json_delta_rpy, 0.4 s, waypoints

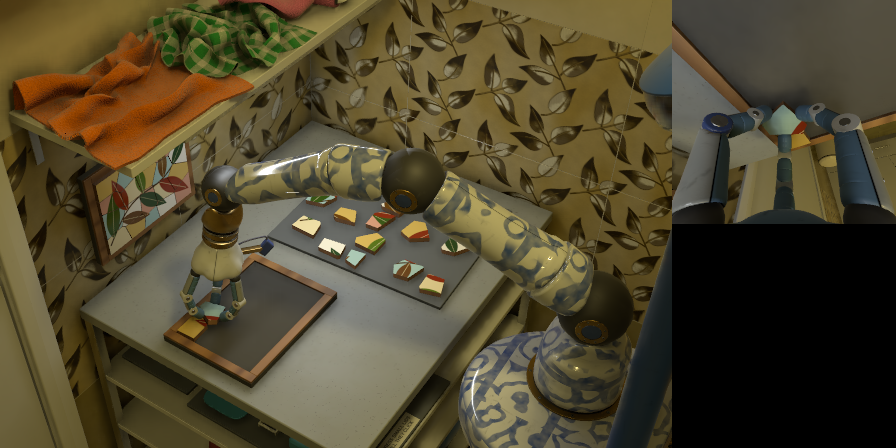R 657 187 34, 7 17 -98, -51 85 11, 32, tips 0 -24 146, 21 12 146, -21 13 146. Base. Camera -162 1028 1206, 42 -63 -65, -84 -55 -1

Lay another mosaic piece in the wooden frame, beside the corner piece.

{"arm": {"position": {"x": -0.2, "y": -0.1, "z": -0.4}, "grip": 0.25, "thumb": {"thumb_x": 0.0, "thumb_y": -1.2, "thumb_z": 0.0}, "index": {"index_x": 1.0, "index_y": 0.6, "index_z": 0.1}, "middle": {"middle_x": -1.3, "middle_y": 0.4, "middle_z": 0.2}}, "base": {"forward": 0.2, "left": -0.1, "turn_left": 0.0}}
